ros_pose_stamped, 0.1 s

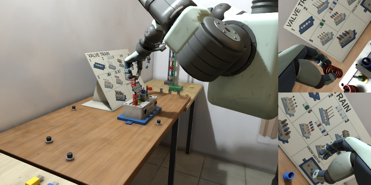R 662 -152 191, 0 0 -100, 86 52 0, 34, tips 12 16 104, 20 63 105, 5 63 105, -8 34 55. L 503 44 181, 0 1 -100, -97 -23 0, 17, tips 13 -25 104, 20 -55 105, 5 -54 105, -8 -36 48. Base. Camera -137 584 350, 72 -64 -27, -66 -75 3
right_pose: {position: {x: 0.6621, y: -0.1518, z: 0.1905}, orientation: {x: -0.492, y: -0.871, z: -0.002, w: 0.000}}
right_gripper: {position: 0.0342}
right_thumb: {thumb_x: 0.0120, thumb_y: 0.0160, thumb_z: 0.1042}
right_index: {index_x: 0.0200, index_y: 0.0628, index_z: 0.1052}
right_middle: {middle_x: 0.0051, middle_y: 0.0629, middle_z: 0.1049}
right_ring: {ring_x: -0.0080, ring_y: 0.0336, ring_z: 0.0553}
left_pose: {position: {x: 0.5029, y: 0.0437, z: 0.1808}, orientation: {x: -0.785, y: 0.619, z: 0.004, w: 0.003}}
left_gripper: {position: 0.0172}
left_thumb: {thumb_x: 0.0128, thumb_y: -0.0246, thumb_z: 0.1039}
left_index: {index_x: 0.0195, index_y: -0.0545, index_z: 0.1052}
left_middle: {middle_x: 0.0053, middle_y: -0.0543, middle_z: 0.1048}
left_ring: {ring_x: -0.0084, ring_y: -0.0357, ring_z: 0.0482}
base: {forward: 0.0000, left: 0.0000, turn_left: 0.000}

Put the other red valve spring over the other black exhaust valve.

right_pose: {position: {x: 0.6618, y: -0.1526, z: 0.1911}, orientation: {x: -0.492, y: -0.871, z: -0.003, w: 0.000}}
right_gripper: {position: 0.0340}
right_thumb: {thumb_x: 0.0122, thumb_y: 0.0165, thumb_z: 0.1044}
right_index: {index_x: 0.0200, index_y: 0.0629, index_z: 0.1051}
right_middle: {middle_x: 0.0050, middle_y: 0.0629, middle_z: 0.1049}
right_ring: {ring_x: -0.0080, ring_y: 0.0336, ring_z: 0.0554}
left_pose: {position: {x: 0.5117, y: -0.0080, z: 0.1896}, orientation: {x: -0.786, y: 0.618, z: 0.000, w: 0.004}}
left_gripper: {position: 0.0023}
left_thumb: {thumb_x: 0.0129, thumb_y: -0.0299, thumb_z: 0.1031}
left_index: {index_x: 0.0194, index_y: -0.0521, index_z: 0.1043}
left_middle: {middle_x: 0.0052, middle_y: -0.0515, middle_z: 0.1038}
left_ring: {ring_x: -0.0084, ring_y: -0.0358, ring_z: 0.0481}
